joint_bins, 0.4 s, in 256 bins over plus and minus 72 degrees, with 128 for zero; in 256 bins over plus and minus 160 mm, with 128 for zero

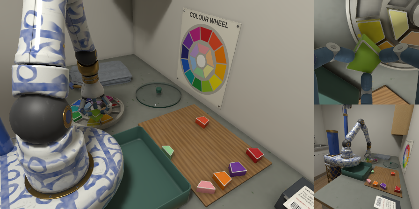R joints -59 31 1 125 -3 26 46, 244 317 83, 0 -2 -100, 96 28 -1, 39, tips 0 -27 133, 24 14 133, -24 14 133. Torso joints 583. Base. Camera 71 -413 614, 45 69 -56, 85 -53 3

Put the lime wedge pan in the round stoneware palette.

120 138 135 118 119 129 119 44 128 128 128 128 128 128 128 128 128 128 128 128 128
